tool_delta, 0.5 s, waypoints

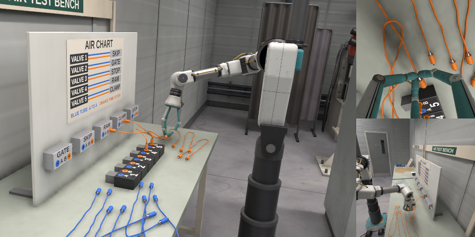R -21 542 1677, -15 95 -26, 44 -17 -88, 0, tips 0 -1 199, 8 7 199, -6 2 197. Base. Camera 607, 2 26 97, 100 -7 0

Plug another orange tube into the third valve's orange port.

R496503482500500498500t500508497i491493497m503500499 B500500500
